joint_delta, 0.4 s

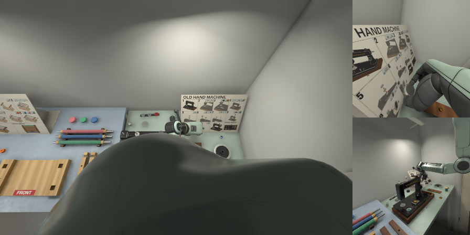R joints 22 -11 108 -39 -79 99, 401 -268 127, 32 -15 -93, -38 -92 2, 19, tips 20 30 148, 21 83 150, 8 55 76, -14 52 68. Torso joints 821. Base. Camera 90 -23 982, 43 -17 -88, -36 -93 0

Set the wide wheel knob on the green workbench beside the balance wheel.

R671507442537621235485t501512497i501489498m500500500r500500500 B500500500
